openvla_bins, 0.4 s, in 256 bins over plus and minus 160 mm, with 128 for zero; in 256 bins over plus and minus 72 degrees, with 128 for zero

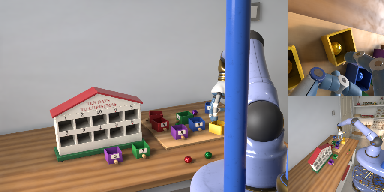R 290 89 1679, -21 97 -16, -98 -22 -2, 36, tips 0 28 101, 21 13 146, -22 12 146. Base. Camera 683, -5 -95 -32

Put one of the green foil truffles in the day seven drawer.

128 135 130 128 128 128 65 128 129 129 128 128 128 128 128 128 128 128 128
